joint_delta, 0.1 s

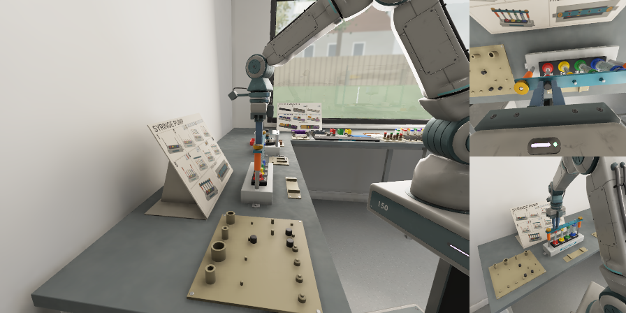R joints 18 25 -20 99 10 59 -22, 473 -280 195, -1 1 -100, -34 -94 0, 15. Torso joints 492. Camera 679 421 338, -17 -95 -26, -98 18 -1

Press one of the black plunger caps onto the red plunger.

R500501500503501496499485
